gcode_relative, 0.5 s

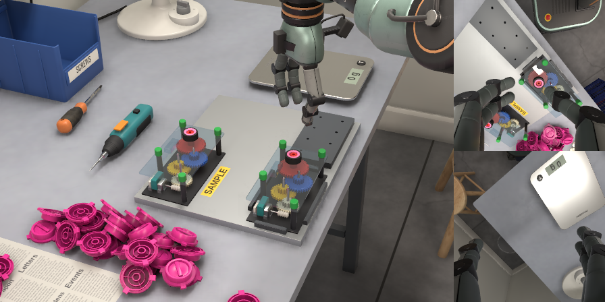R 622 -18 216, 0 0 -100, 0 100 0, 126, tips 0 -75 146, 12 74 147, -12 74 147. L 310 338 142, 1 0 -100, -98 21 -1, 41, tips 0 30 146, 12 -28 147, -12 -28 146. Base. Camera -415 923 735, 69 -43 -59, -55 -83 -4

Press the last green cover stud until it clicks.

T2 G91 G1 X0.0 Y-20.9 Z5.4 A-0.2 B0.3 C0.0 S40.6
